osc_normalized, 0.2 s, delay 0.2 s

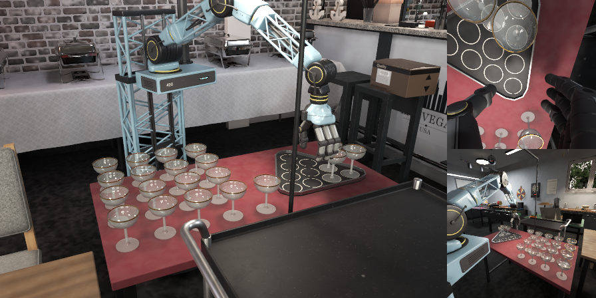R 913 68 161, 1 0 -100, 97 -25 1, 102, tips 0 -63 176, 30 55 178, 0 62 178, -30 55 178. Base. Camera 1633 -997 689, -70 61 -39, 66 75 -1

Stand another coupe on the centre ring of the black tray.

[-0.025, -0.290, 0.013, 0.000, 0.000, -0.114, -0.35, 0.000, 0.000, 0.000, 0.000, 0.000, 0.000, 0.000, 0.000, 0.000, 0.000, 0.000, 0.000, 0.000, 0.000, 0.000]
